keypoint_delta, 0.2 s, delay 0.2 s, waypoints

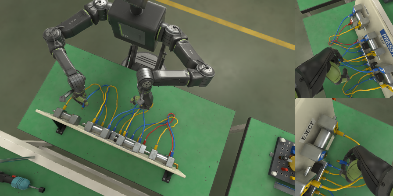R -357 1072 216, 37 78 -51, -76 57 31, 2, tips 18 34 106, 19 57 107, 7 46 62, -10 43 55, -22 42 50. L -56 953 192, -63 76 -15, -76 -56 32, 15, tips 17 -26 106, 17 -68 108, 6 -44 74, -10 -40 66, -21 -39 59. Base. Camera 2110, 0 97 24, 100 0 0

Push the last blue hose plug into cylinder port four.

R500500498497503501503497499t501510495i502489494m500500499r500499500l501500500 L500500499498498502504503499t500500500i500500500m499500500r500500499l500500500 B500500500
